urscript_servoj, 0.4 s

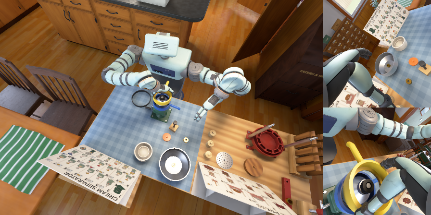R joints 122 34 -51 87 154 -102 4, 428 87 255, -2 -3 -100, -47 88 -2, 81, tips 14 -22 97, 18 96 100, 4 96 103. L joints 106 95 -30 99 148 -122 58, 500 324 341, 0 0 -100, -91 41 0, 81, tips 13 30 90, 18 -108 91, 4 -109 93. Torso joints 79. Base. Camera 876 213 970, -45 -13 -88, -33 94 3
servoj([2.1279, 0.5873, -0.8908, 1.5224, 2.6927, -1.7886, 0.0765]) # right
rq_move(0) # right
set_thumb([0.014, -0.022, 0.097]) # right
set_index([0.018, 0.096, 0.100]) # right
set_middle([0.004, 0.096, 0.103]) # right
servoj([1.8422, 1.6621, -0.5312, 1.7297, 2.5769, -2.1223, 1.0098]) # left
rq_move(0) # left
set_thumb([0.013, 0.030, 0.090]) # left
set_index([0.018, -0.108, 0.091]) # left
set_middle([0.004, -0.109, 0.093]) # left
set_torso([0.079])
set_base([0.000, 0.000, 0.0000])

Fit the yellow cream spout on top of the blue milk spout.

servoj([2.0802, 0.5824, -0.8980, 1.5658, 2.6435, -1.7569, 0.0648]) # right
rq_move(1) # right
set_thumb([0.011, -0.011, 0.101]) # right
set_index([0.017, 0.075, 0.105]) # right
set_middle([0.004, 0.077, 0.105]) # right
servoj([1.8413, 1.6636, -0.5304, 1.7303, 2.5776, -2.1213, 1.0088]) # left
set_index([0.018, -0.109, 0.091]) # left
set_base([0.000, 0.000, 0.0001])
